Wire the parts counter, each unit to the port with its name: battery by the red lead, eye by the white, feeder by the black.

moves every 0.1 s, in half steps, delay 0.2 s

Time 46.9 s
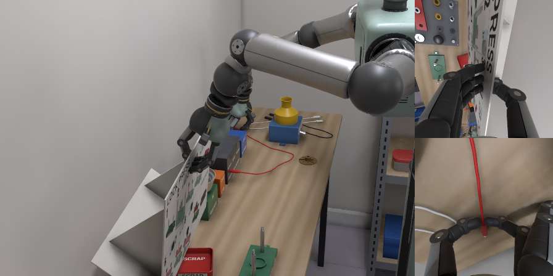C527 R528767792494599509416500445003t500487629i523601631m500508630r477601631e594658769 L487666549460591510412458522000t500510645i523493646m500494646r477494646e578605502

R504490499r500494505
R503486500i500493505r500495504
R503482500i500493505m500495497r500498502
R502480499i500493504
R502478499i500494504
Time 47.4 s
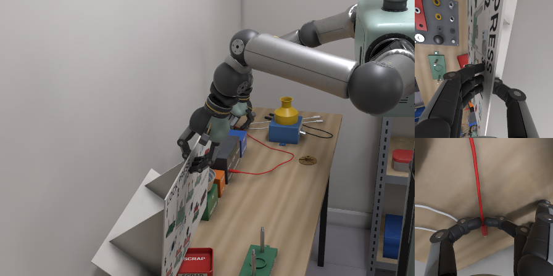C527 R528766792494599509416500445002t500488629i523594636m500507630r477592638e595658769 L487666549460591510412458522000t500510645i523493646m500494646r477494646e578605502

R502478499
R502480499i500495503r500501499
Ri500497501
R503496500
Ri500498501 Li500512495r500511495
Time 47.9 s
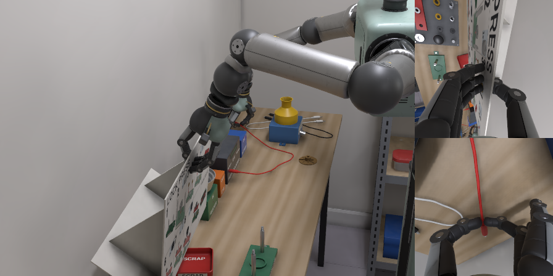C527 R528761792494599509416500445002t500488629i523586641m500507630r477589640e597655771 L487666549460591510412458522000t500510645i523493646m500494646r477494646e578605502

hold
hold
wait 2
R504498499
hold
hold
